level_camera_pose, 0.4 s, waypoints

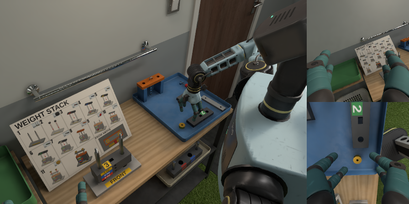R 198 772 812, -1 100 -1, 62 0 -78, 66, tips 18 -50 131, 19 32 131, -19 50 131, -19 -31 131. L -194 454 209, -51 7 86, 83 32 47, 112, tips 19 66 131, 19 -66 131, -19 -66 131, -19 66 131. Base. Camera 871, 2 66 75, 100 -3 0
R549693453499600499562500422066t500500500i500500500m500500500r500500500 L452614302449507586583532547112t500500500i500500500m500500500r500500500 B500500500

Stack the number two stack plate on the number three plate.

R569701467499600500523500403066m500501500 L451614302449507586583532547112
